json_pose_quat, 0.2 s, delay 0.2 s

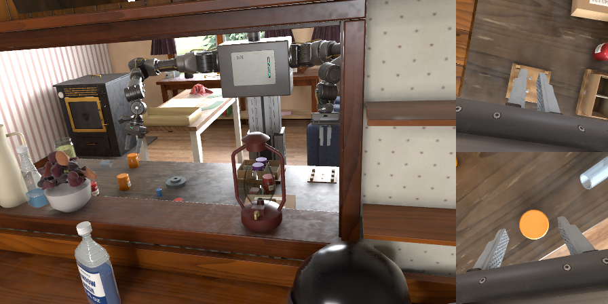R 390 -602 95, 36 -18 -92, -44 -90 1, 76. L 526 344 170, 43 -3 -90, -7 -100 0, 16. Camera 2032 355 753, -89 -25 -37, -23 97 -10
{"right": {"position": [0.390, -0.602, 0.095], "rotation": [0.049, 0.954, -0.221, 0.198], "gripper": 0.076}, "left": {"position": [0.526, 0.344, 0.170], "rotation": [0.007, 0.974, -0.032, 0.222], "gripper": 0.016}}

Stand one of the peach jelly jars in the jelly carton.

{"right": {"position": [0.393, -0.604, 0.088], "rotation": [0.049, 0.953, -0.221, 0.202]}, "left": {"position": [0.526, 0.344, 0.171]}}
